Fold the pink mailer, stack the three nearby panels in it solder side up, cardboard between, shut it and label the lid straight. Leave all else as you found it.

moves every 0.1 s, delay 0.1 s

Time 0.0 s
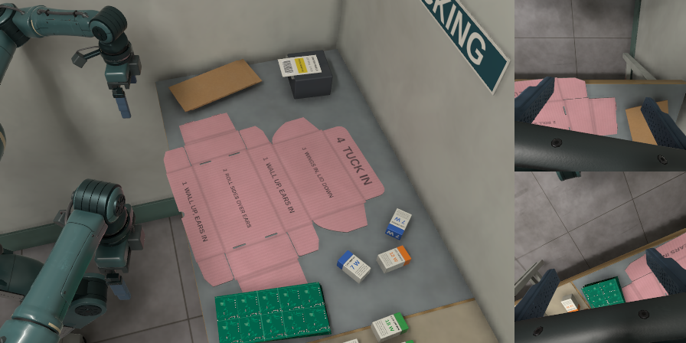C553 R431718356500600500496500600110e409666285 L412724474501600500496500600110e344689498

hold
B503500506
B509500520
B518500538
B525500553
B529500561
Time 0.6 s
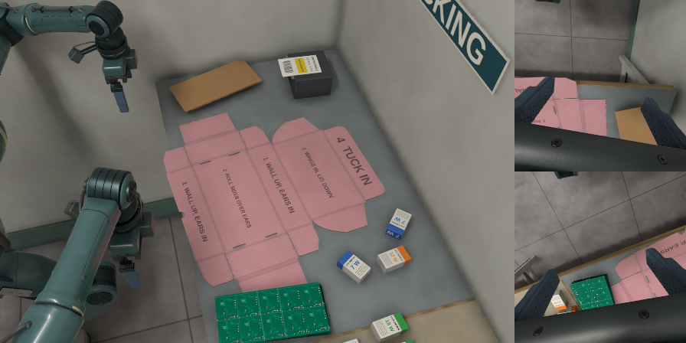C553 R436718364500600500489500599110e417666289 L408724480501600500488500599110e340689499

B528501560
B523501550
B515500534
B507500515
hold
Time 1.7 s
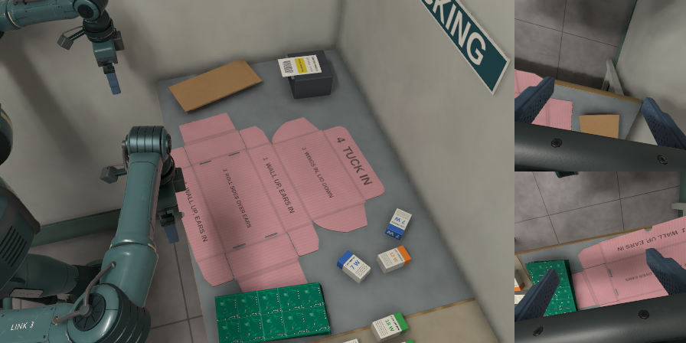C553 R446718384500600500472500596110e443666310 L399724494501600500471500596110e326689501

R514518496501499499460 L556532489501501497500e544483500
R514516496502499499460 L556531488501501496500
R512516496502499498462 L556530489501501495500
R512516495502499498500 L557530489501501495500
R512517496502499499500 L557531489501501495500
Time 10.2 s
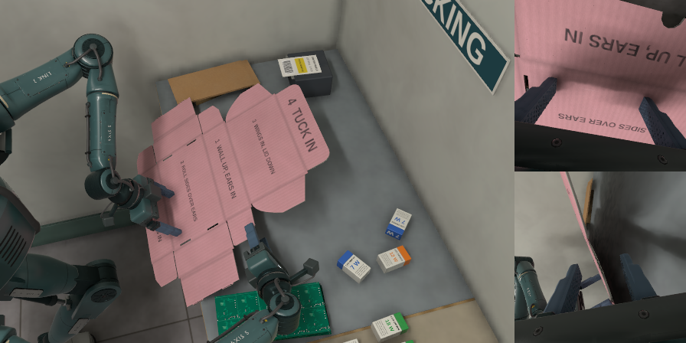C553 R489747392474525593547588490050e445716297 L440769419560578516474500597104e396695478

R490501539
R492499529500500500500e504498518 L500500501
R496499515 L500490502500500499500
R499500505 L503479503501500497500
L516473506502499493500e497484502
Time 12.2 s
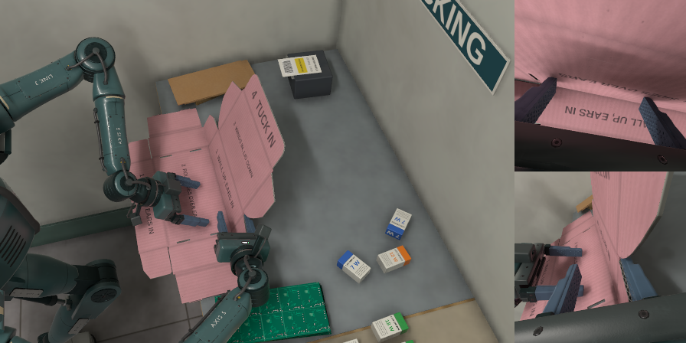C553 R475753406476525594595527518051e442726299 L457765424576561521474500596105e397697477

R481505496504494484500
R478509495504495485500
R476513494503496488500
R476516494502497492500e492506485
R483514496500497496500e496503492
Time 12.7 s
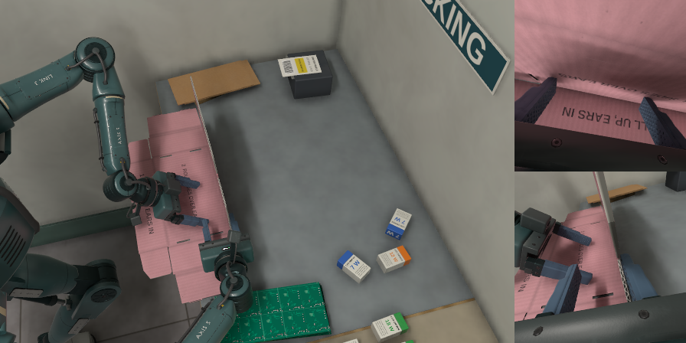C553 R466755404476524594597496525051e439730292 L457765424576561521473500596105e397697477

hold
R498506500
hold
hold
hold
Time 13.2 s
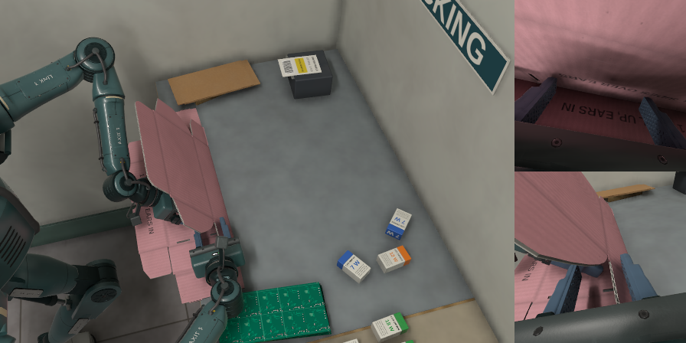C553 R462757402475524594596491527051e438731289 L457765424576561521474500596105e397697477

hold
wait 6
R501504501498500503500
R513498504497502508500
R526492507495503514500
R530492508495504518500
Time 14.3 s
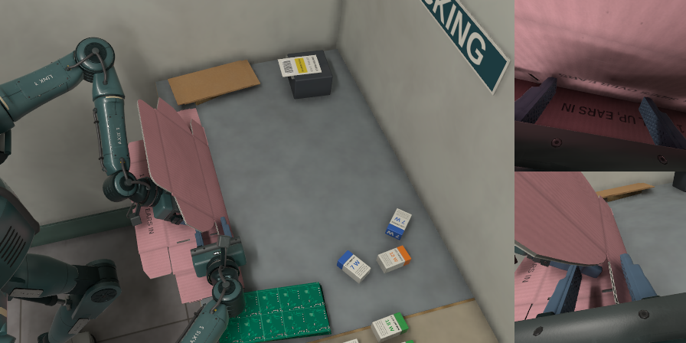C553 R464757403475524594596496526050e438730291 L457765424576561521473500596105e397697477

R527497508495505519500 L496511501
R524501508495505519500 L497505503498500507500
R521503507495504517500 L498498507497500512500
R513502504497503511500 L500498514495500521500e489474510
R504501501 L501499520493500529500e487472510
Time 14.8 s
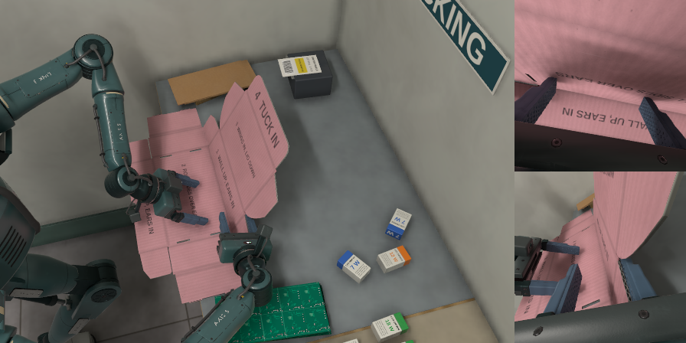C553 R478755407474524593594530518050e443726302 L456765425571568520473500596105e396694478

L501500522492499532500
R501502499499500499500 L500500522491499533500
R504505492494500498500 L499500522491500533500
R507508485488500497500 L499502519491501530500
R509509481485500496500 L498510510494501519500
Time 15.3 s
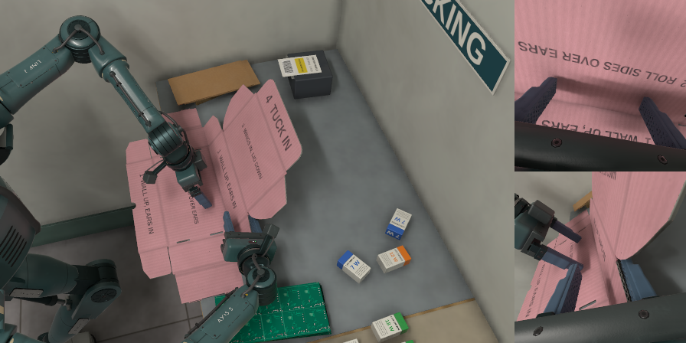C553 R479756407475528593593533516050e444725302 L457765437524597507472499596105e392686481

R508509480484500496500 L498516503
R509509480485500496500 L499512500
R509509482486500496500
R506507489491500497500
R503503496496500499500
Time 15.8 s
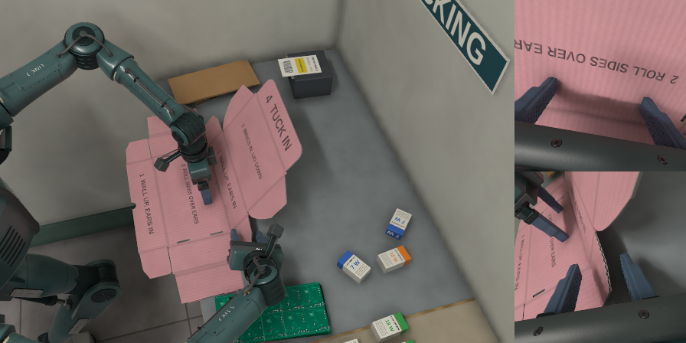C553 R484760396478553582596529507050e446714299 L457767440507600502473500596104e394689479

hold
hold
R500500500
hold
R495498498
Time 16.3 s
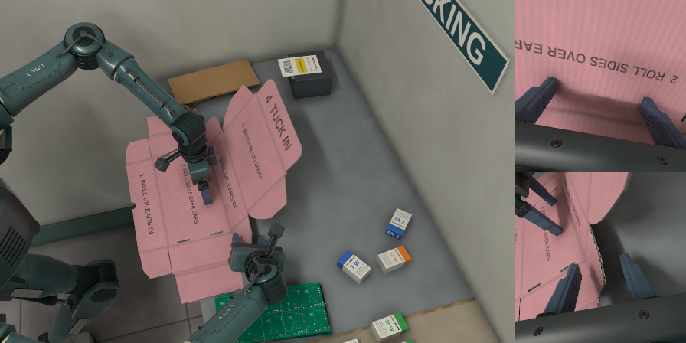C553 R484761395478557580596528506050e447713299 L457767440507600502473500596104e394689479

R485495495501500500500
R478491493503501499500 L499510500500500500500
R476488494505501498500e492494472
R476487499507500496500
R476487505508500496500
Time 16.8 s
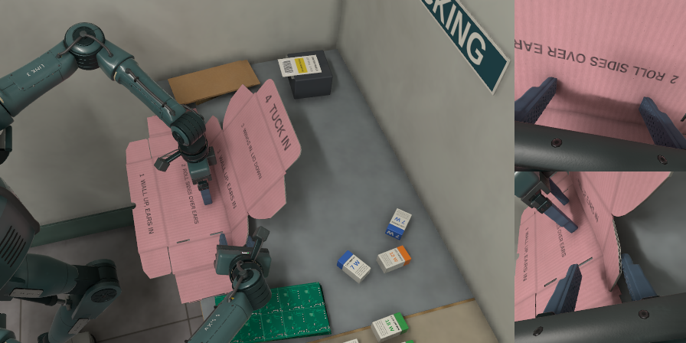C553 R476757393481554582596526506050e444711289 L457767440507600502473500596104e394689479

R477489511508501496500
R479492517507501495500
R483496522505502493500
R487500525504502492500
R492505527503503491500
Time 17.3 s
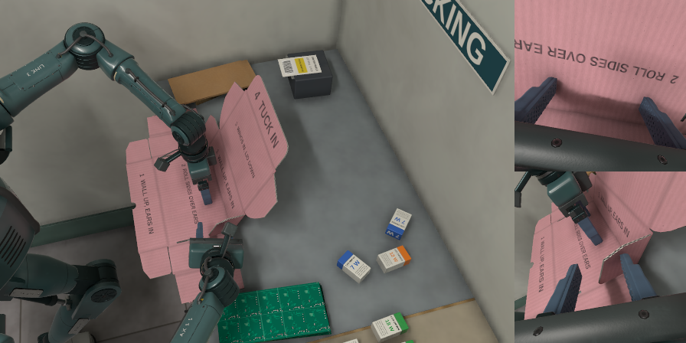C553 R465752399488544589599515506050e442712284 L457767440507600502473500596104e394689479

R497510527503503491500
R501512525501503492500
R505514522499504495500
R508513519497505497500
R510514516495506499500
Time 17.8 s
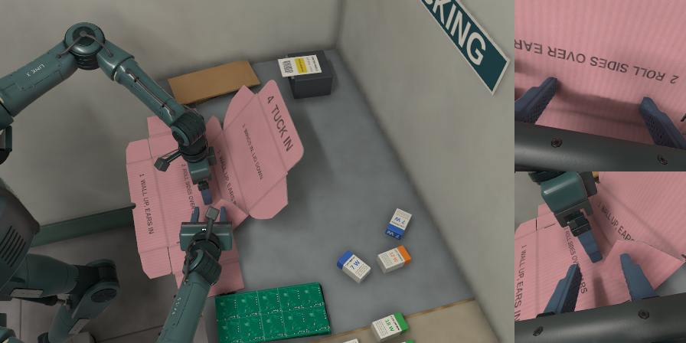C553 R463756412499542591600500501050e446711294 L457767440507600502473500596104e394689479

R509510511495505500500
R505505505
R502502501
hold
hold
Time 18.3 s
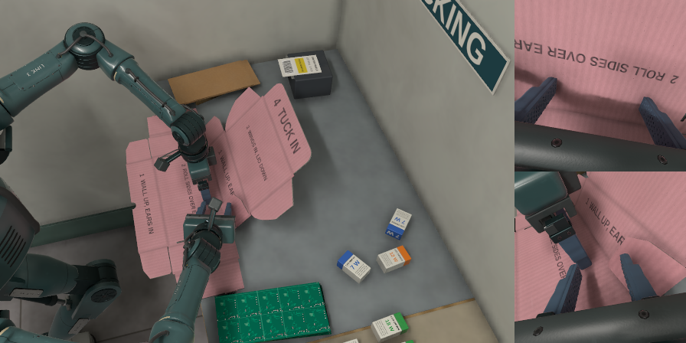C553 R465760417505547588600499495050e449704302 L457767440507600502473500596104e394689479

hold
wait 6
R502502501
hold
hold
R500501500
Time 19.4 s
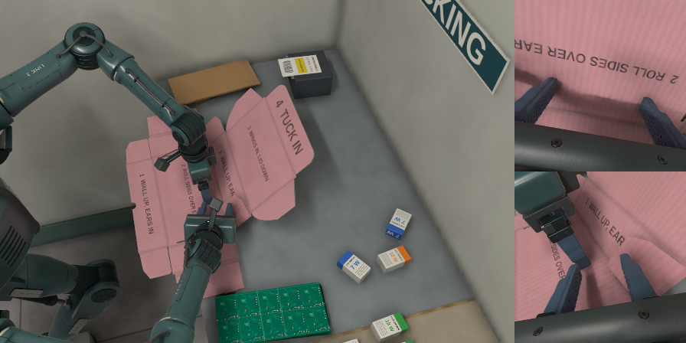C553 R466760417505547588600499495050e449705302 L457767440507600502473500596104e394689479

hold
R499500498501499500460
R494496487504497501460
R486492472508496501460
R476491461510497500460
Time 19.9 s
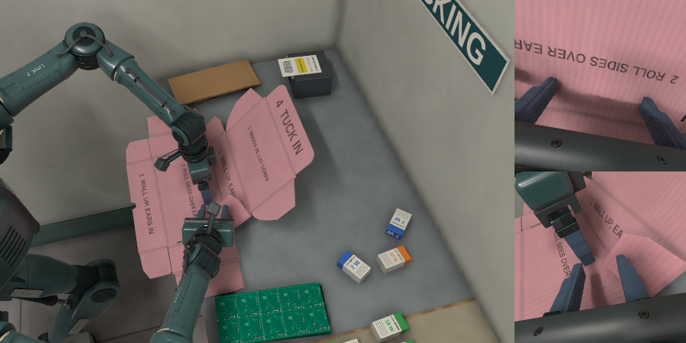C553 R464759413502544590600500497036e447708298 L457767440507600502473500596104e394689479

R468493458510498500500
R458497463509499500500
R450502471509499500500 L499508499
R443507482510499501500 L499503493
R441510491510500501500 L499497485
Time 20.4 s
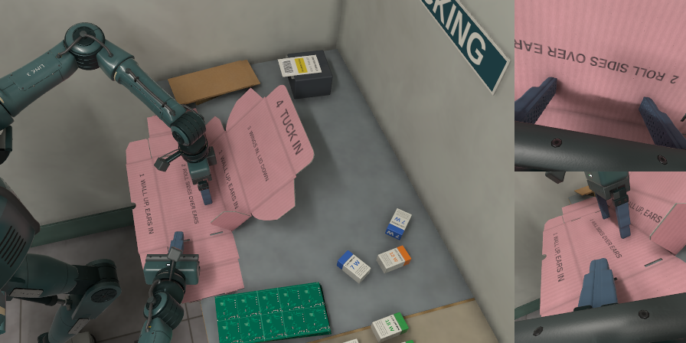C553 R443757394501528596600499500000e432721272 L457767440507600502473500596104e394689479

R444509496510500500500 L503496473e512495486
R449509497509500500500e456542490 L508496465e518496478
R459513499509500501500e450545495 L507502470e516500480
R474518503509500501500 L504506485
R486522505508501500500 L501509496
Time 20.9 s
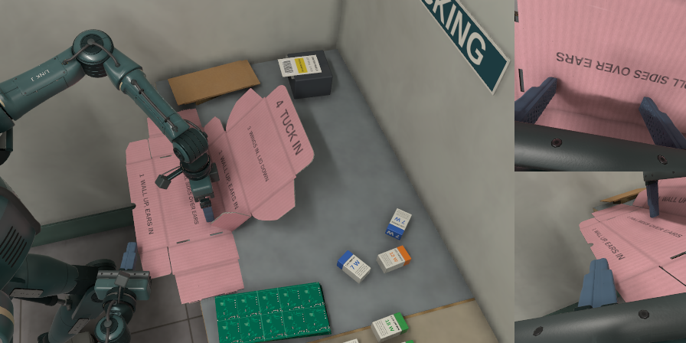C553 R417762392500511599600500500000e411742264 L459767426507600502473500596105e401688471

R490524505508502499500e450535513 L500510499
R493524507508503500500 L500512499
R505524514509506500500 L500513499
R516522519509509499500
R520507517507509499500
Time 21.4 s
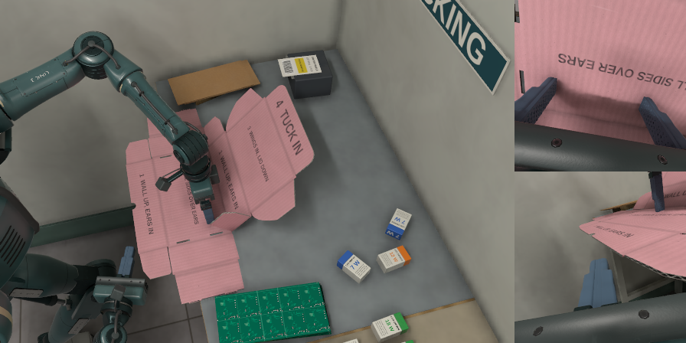C553 R415774396507495600600500493000e385761273 L459767426507600502473500596104e401688471

R517489512502507500500
R510477508496505501500
R504472506492504502500
R505470506490504502500
R509469507489504502500e576465492
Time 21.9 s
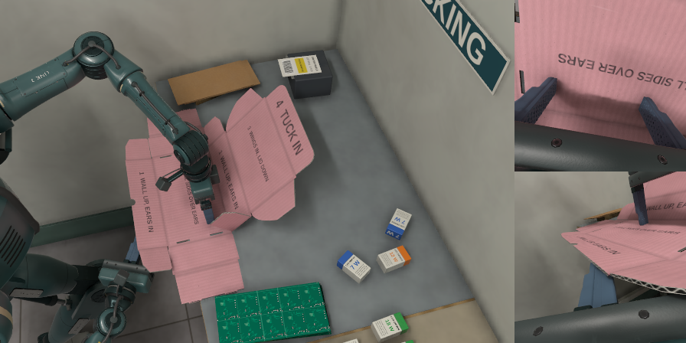C553 R421767402519498598598500481000e387764278 L459767426507600502473500596104e401689471

R516474509488504502500e575462503
R521480512487503502500e568462513
R526484513488500502500
R528488513489497502500
R531494511489495502500
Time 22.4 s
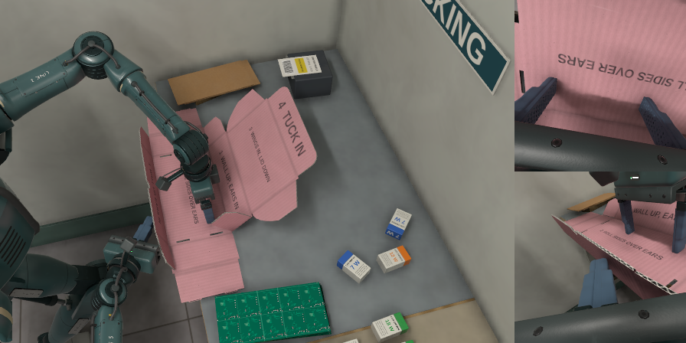C553 R430756406523520595597500476000e423745279 L459767426507600502473500596104e401688471

R531499510489493502500
R529505508490493501500
R527507507492494500500
R519506504495497500500
hold
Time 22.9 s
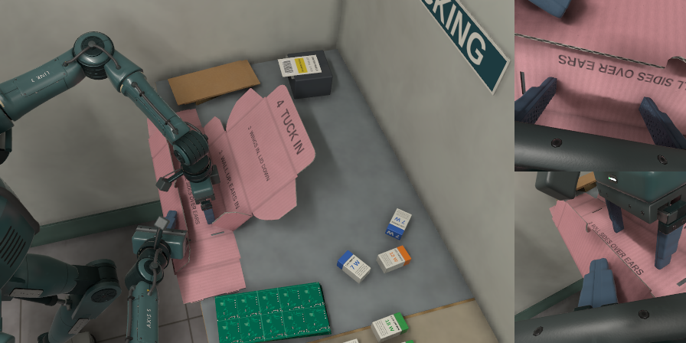C553 R441757410510537592599501489000e441720287 L460767426508600502473500596105e401689471

hold
R508501501
hold
hold
hold
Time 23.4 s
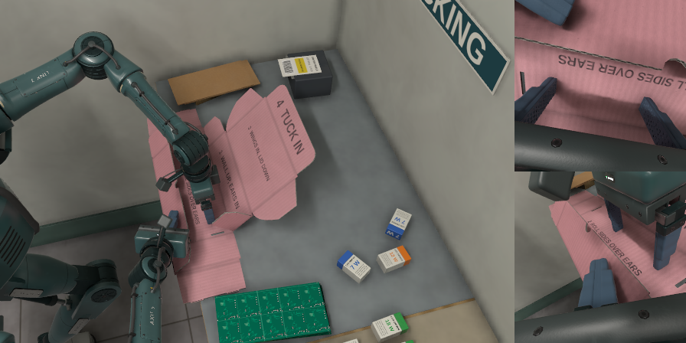C553 R441757410510538592599501489000e442718288 L460767426508600502473500596105e401689471

hold
hold
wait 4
R505500500501502499500
R493496498506505498500
R481492495510509498500
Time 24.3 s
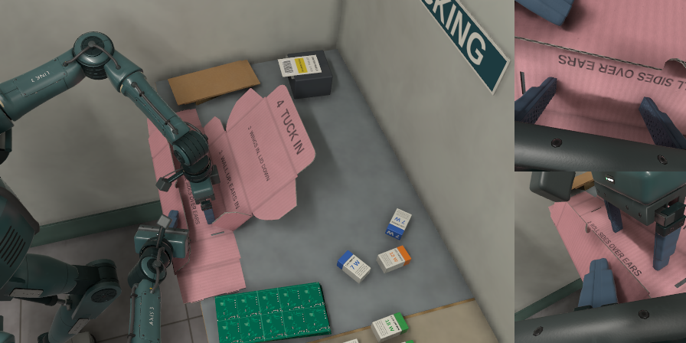C553 R441756410511537592599500488000e442718288 L460767426508600502473500596105e401689471

R471496491513509498500
R471502487512507498500
R476509478507503499500
R483514469502498500500
R493515461499496500500
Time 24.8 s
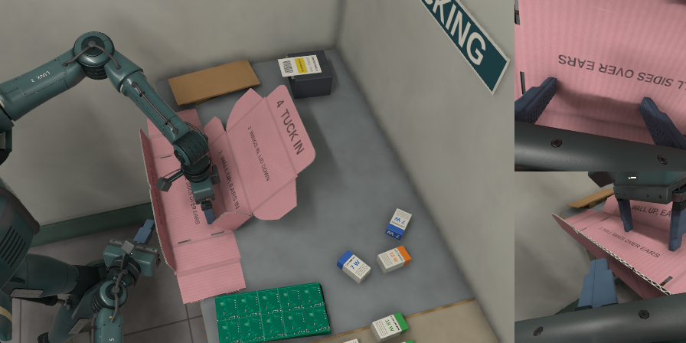C553 R428757402522521595597500477000e424741277 L460767426507600502473500596105e401689471

R502514457497496501500
R509512455495497502500
R512509456495499502500
R508505472
hold
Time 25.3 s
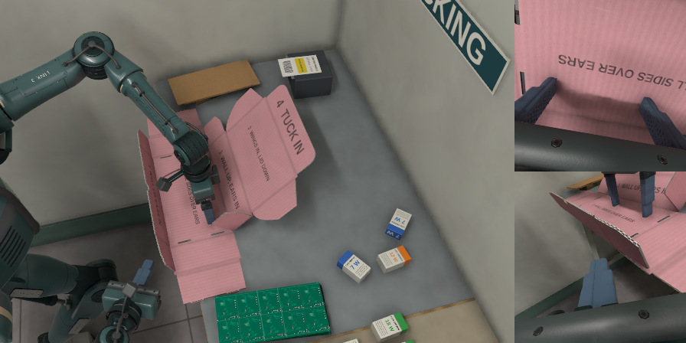C553 R430762379517528594598500482000e414728257 L460767426507600502473500596105e401689471

hold
R502501501
R503500500
R512496502500499500500
R522492504499497500500
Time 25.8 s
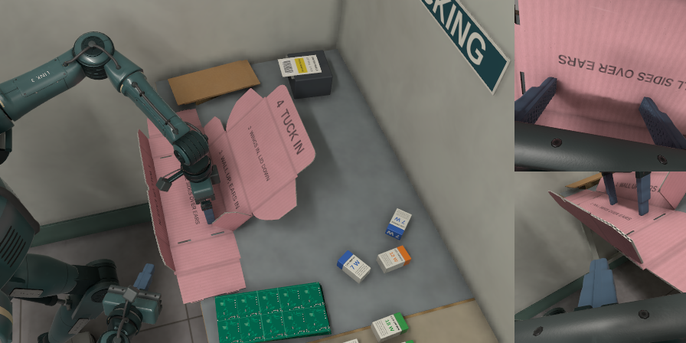C553 R431762378517528595598500482000e413727255 L460767426507600502473500596105e401689471

R526491507499494500500
R526492509499492500500
R524493512498491500500
R522493514498491500500
R520493519498490500500
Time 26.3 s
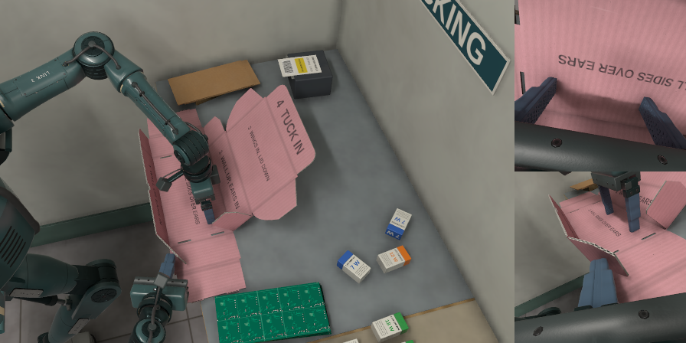C553 R443758383505530595600500495000e426716262 L460767426507600502473500596105e401689471

R516495523498490500500
R509497526496489499500
R501499527495489499500
R494502528494489499500
R489504526494489499500e520480537
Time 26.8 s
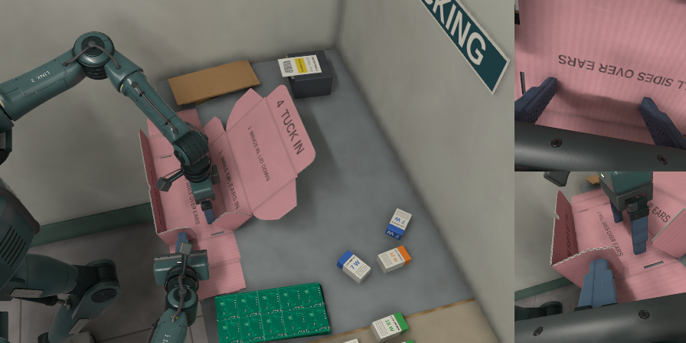C553 R447755396486535592599499515000e440706277 L460767426507600502473500596105e401689471

R486506521494489499500e516481534
R485507517494490498500e511487528
R483509513494491498500e509489524
R483508509495492499500
R489506505497495500500
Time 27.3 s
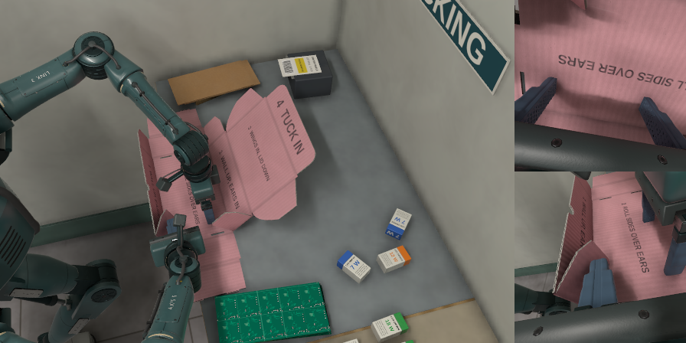C553 R438759406470546584594499534000e447698294 L460767426507600502473500596105e401689471

R496503502499498500500
hold
hold
hold
hold
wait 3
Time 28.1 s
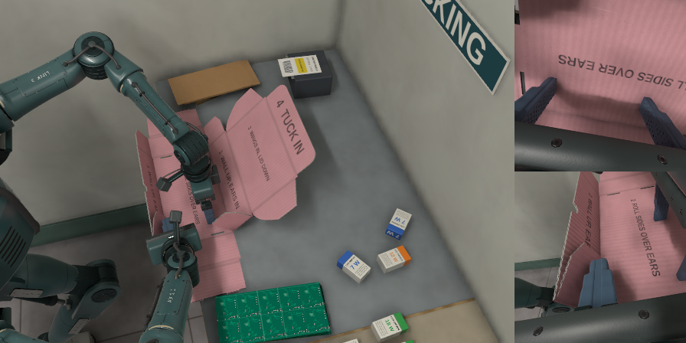C553 R436759406468547582593499537000e448697297 L460767426507600502473500596105e401689471

R515497493503505501500
R530494487506510502500
R541494484506511502500
R542495485505510502500
R534494475504511501500
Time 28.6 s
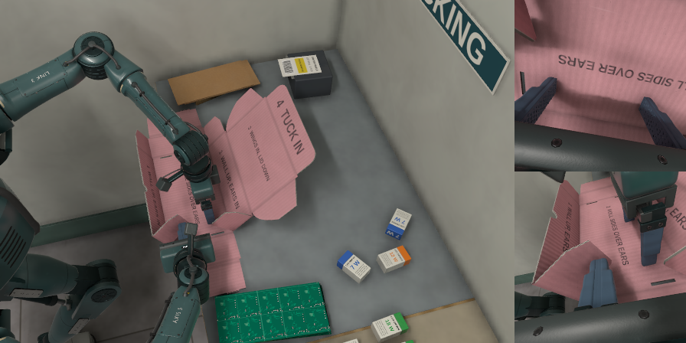C553 R449757401478540589597499525000e445701289 L460767426507600502473500596105e401689471

R519494462504512501500
R497495453505513501500
R478499450504513501500
R467505454504513500500
R463510460504512500500e449517455
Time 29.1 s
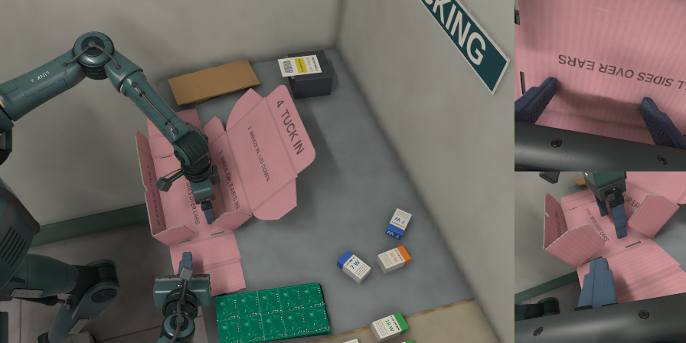C553 R450754379499533594600499502000e432705266 L460767426507600502473500596105e401689471

R474519471503510501500e459520471
R489525482502507501500
R497529488502506501500
R503531490502507500500
R515536495501507500500
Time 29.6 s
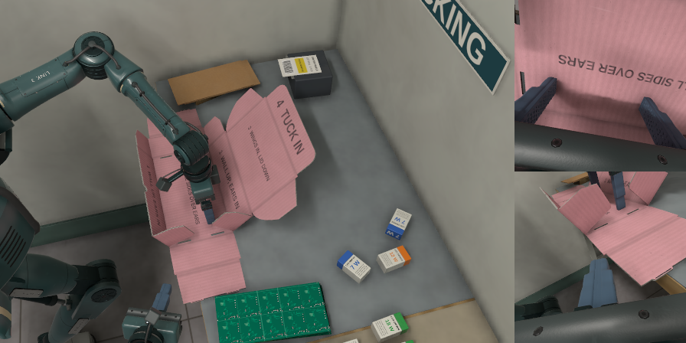C553 R441765367514529595599500485000e413716251 L460767426507600502473500596105e401689471

R526532502501505500500
R525507506500502501500
R517481507499499501500
R508467506497497500500
R502464506497495500500
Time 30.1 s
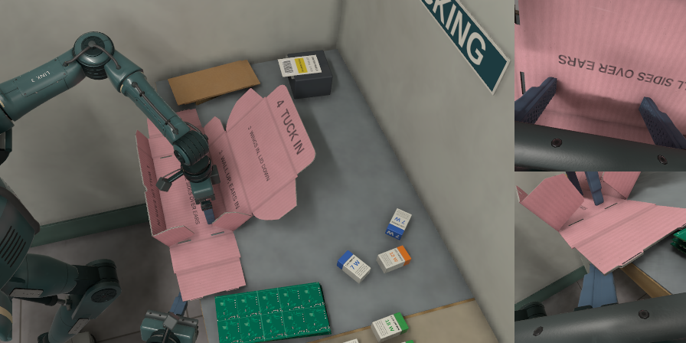C553 R450769368518529594598500481000e414723254 L460767426507600502473500596105e401689471

R499463509496495501500
R498464514496495501500
R497464520497494500500
R496468523497494500500
R495477526496494500500
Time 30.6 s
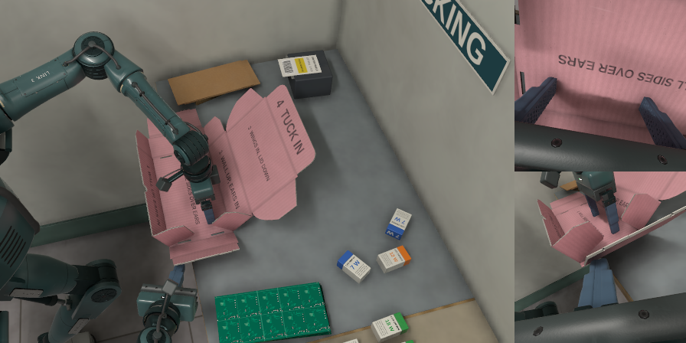C553 R448750375509535593600500491000e424703257 L460767426507600502473500596105e401689471

R494485529496495500500
R494491530497496500500
R494493531498496500500
R493494531498495500500
R494494528497496500500
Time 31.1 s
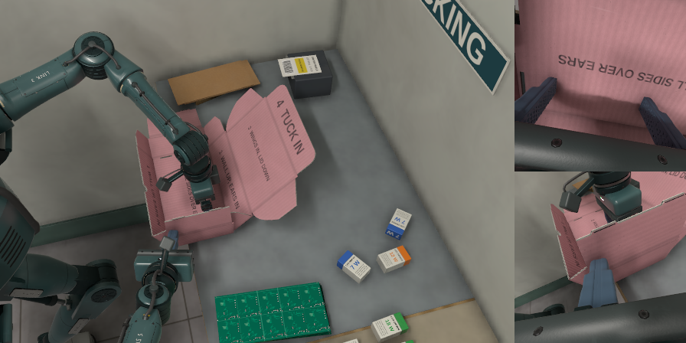C553 R444743391500540592600500500000e436690271 L460767426507600502473500596105e401689471

R497496517
R500499506500499500500
hold
hold
hold
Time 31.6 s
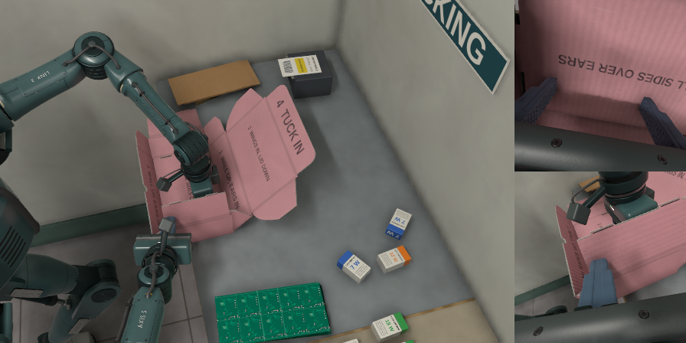C553 R442741396497542591600500503000e440686279 L460767426507600502473500596105e401689471

R502500497
R504496487498500500500
R507492476496499500500
R509490471496499500500
R509491470496499500500e481480481 L499511499
R508491470495498500500e480481481 L500505499
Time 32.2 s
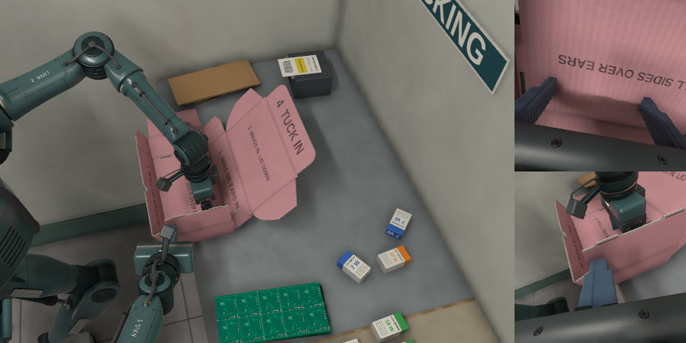C553 R444738388496545589600499504000e436679274 L460767426507600502473500596105e401689471

R508492473495498501500 L500498498500499501500
R505495483 L501497498
R501498494499500500500
R500500500
hold
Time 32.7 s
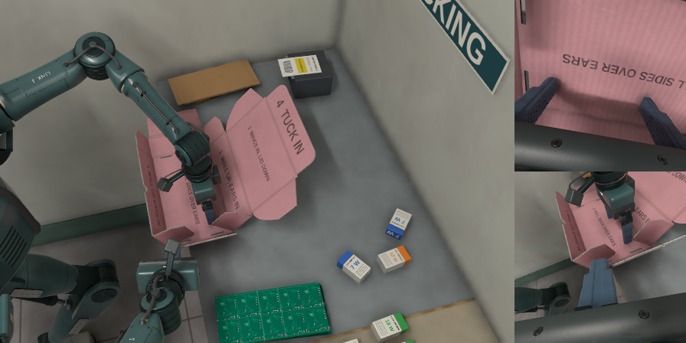C553 R447735377494550586600500506000e428673267 L460766425506600502472500596105e402688470

hold
R501498503499499500540 L499500505499500499460
R506485517494496499540 L493500525498500497460
R511473533488492498540e513459547 L487500548497500495460e466498539
R510476545483490497540e515457564 L483500560496500494460e456499544
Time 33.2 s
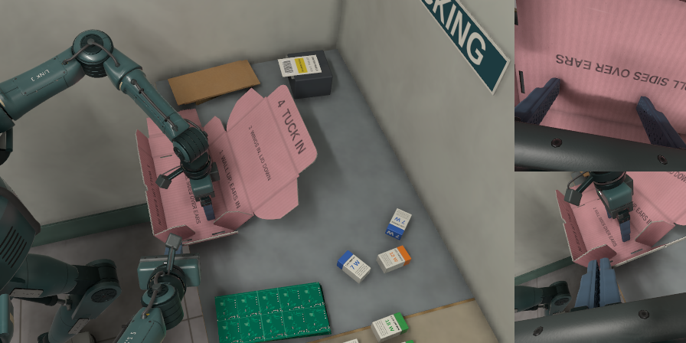C553 R448733380493553584600500509007e430668271 L459766429508600501472501596092e399688474

R508489550481492497540 L483500560496500493460e452502541
R504501553482494497540 L483500559496499493460e450505536
R500510555483495496540 L483499560496499494460e449508531
R498517554484496496540 L486499561494499493460e451510525
R497522549487497496540e498505571 L490499560492499492460e453510519
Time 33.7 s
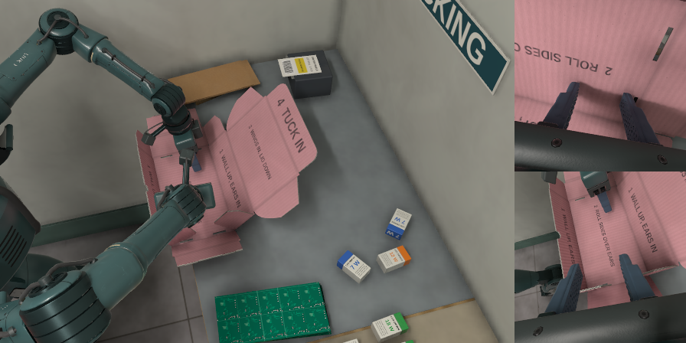C553 R451728406486578561597500524052e434650311 L449766461521598494472512595047e373690494

R496530541491498497533e503517554 L494499560489499492461e459512514
R495536532495499499500e505523541 L499499558487498492500e471514509
R495540526 L512499551485496493500e494514503
R495541523 L525500542484494495500e519512496
R495540520 L533500529485496498500e537513489
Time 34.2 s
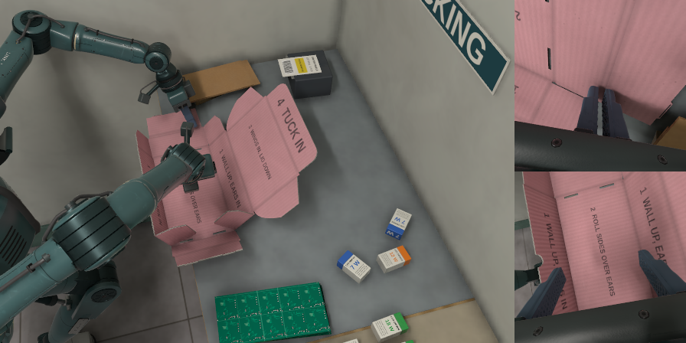C553 R449744427486587548596500527094e434658340 L447765492535590475472536589002e356696500

R494537519e508532517 L534499519487498500500
R496530513e509529509 L524499509491500500500
R498522506e507520504 L510500503
R499517502500499499500e505515502
R499515502e505515501
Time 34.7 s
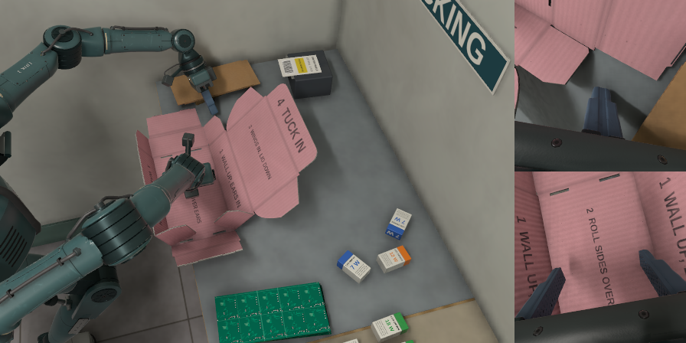C553 R447762434487587548596500526094e438672348 L460765501537583458470553579000e372702495

R500516502
R500516502
R499511501
R499511501500500500500
hold
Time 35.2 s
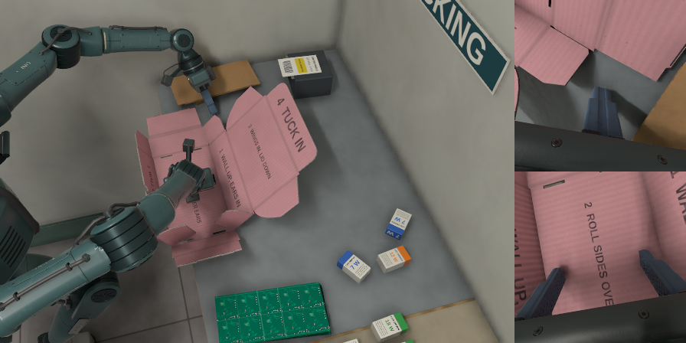C553 R446767435486587548596500527094e440678349 L460764501538583459470553580000e372702495

hold
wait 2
L501501501
L501502501
hold
hold
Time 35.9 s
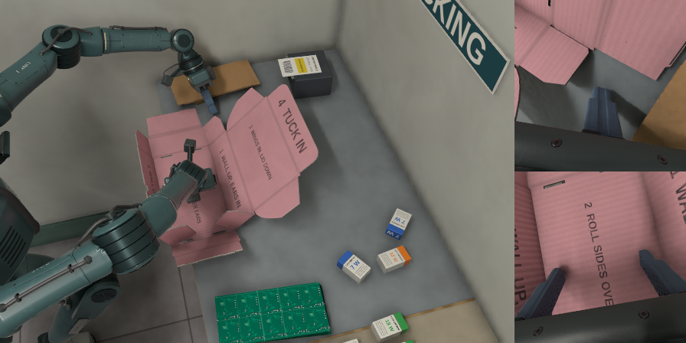C553 R446767435485586548596501527094e440679348 L460765501538583459470553580000e372702495

hold
R499512501 L511502493495499499500
L520503485490499497500
R499513501 L518503477488500497500
L508500476491500497500
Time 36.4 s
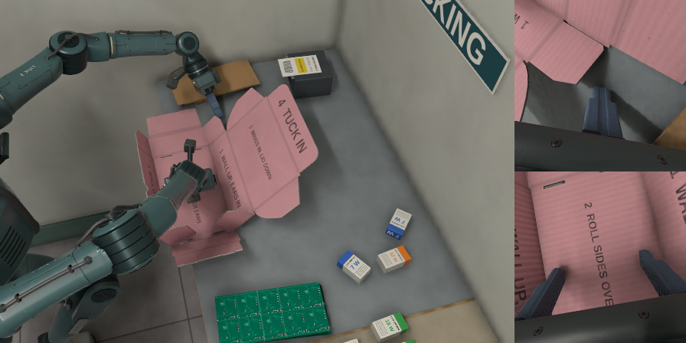C553 R447767435485586548596501527094e440679348 L465765497541578452471561574000e376705493

L495492481497500498500
L485486487502499498500
L481483487504500499500
L481484484504500499500
L484486481505500499500
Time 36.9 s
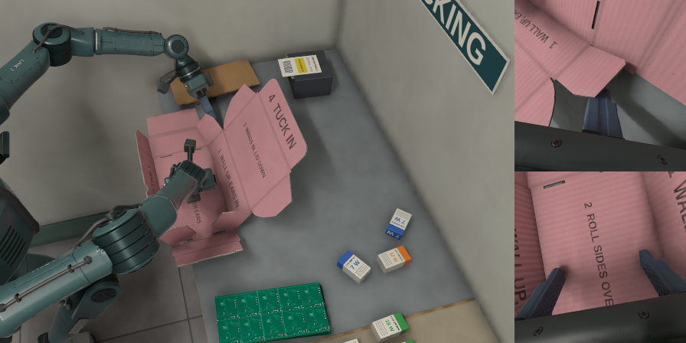C553 R447767435485586548596502527094e440679348 L460759488544576452473562573000e366702497

L486488479506500499500
L492491476506500498500
L497493475507500498500e492489501
L501497474508500498500e499489500
L505500473508499498500e507490498
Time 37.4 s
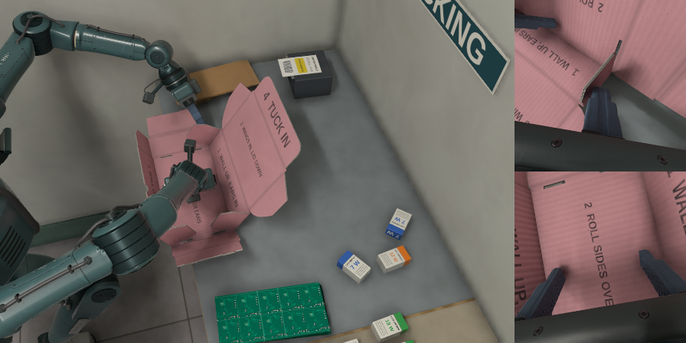C553 R447767435485586548596501527094e440679348 L455753476547580462474554580000e356696500

L509505475508499499500
L513509477508499498500
L514512482508499498500
L514514487508499498500
L515515492508498498500
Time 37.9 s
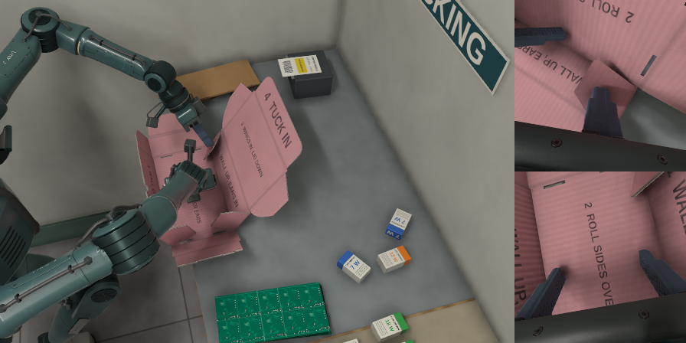C553 R447767435485586548596501527094e440679348 L461756464550583476474541587000e363692498

L514516494507498498500
L509510498504499499500
L503505500
hold
L501502501500500500500
hold
